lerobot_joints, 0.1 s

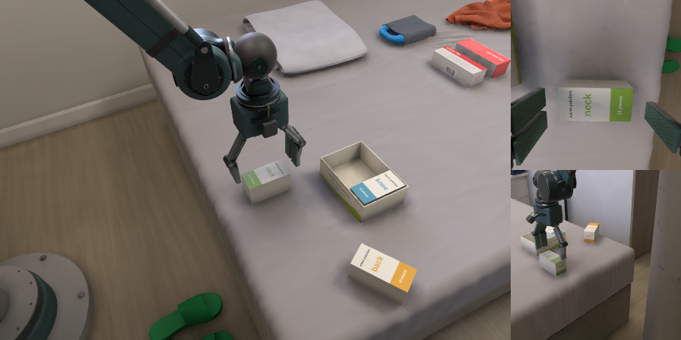R joints -32 58 146 0 90 78, 796 487 90, 0 0 -100, -71 -70 0, 140. Torso joints 72. Camera 1050 -84 750, -30 61 -73, 93 36 -8
{"j1.pos": -32.5, "j2.pos": 58.1, "j3.pos": 146.2, "j4.pos": -0.1, "j5.pos": 90.0, "j6.pos": 77.7, "grip.pos": 85, "t1.pos": 71.7}

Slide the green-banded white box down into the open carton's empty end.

{"j1.pos": -32.5, "j2.pos": 59.3, "j3.pos": 146.9, "j4.pos": 0.0, "j5.pos": 90.0, "j6.pos": 77.7, "grip.pos": 85, "t1.pos": 71.8}
